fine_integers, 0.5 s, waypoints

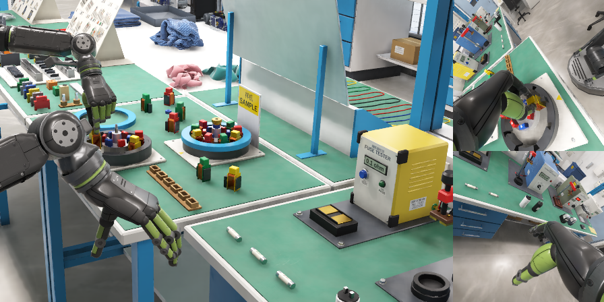R 381 -400 193, 1 0 -100, 99 -16 1, 96, tips 15 -12 123, 21 106 124, 4 106 125, -13 107 122, -28 104 102. L 322 423 92, -1 -1 -100, -34 94 0, 4, tips 15 -32 124, 16 -58 126, 6 -45 63, -10 -42 56, -22 -42 51. Base. Camera 335 -1310 733, 18 91 -38, 98 -18 3
38061,-40019,19265,23881,20398,119,9600,1496,-1195,12309,2111,10564,12424,395,10617,12530,-1254,10668,12163,-2815,10435,10223,32228,42299,9243,5470,-30860,86,422,1496,-3242,12431,1566,-5825,12610,648,-4503,6267,-1028,-4189,5598,-2183,-4168,5111,0,0,0

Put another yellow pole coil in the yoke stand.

38070,-40024,19259,23895,20410,121,9600,1493,-1193,12310,2112,10562,12425,394,10616,12531,-1256,10666,12164,-2816,10434,10224,32234,42340,7099,5479,-30869,86,69,1594,-4416,12090,1793,-4526,12101,644,-4506,6258,-957,-4129,5642,-2117,-4094,5113,0,0,0
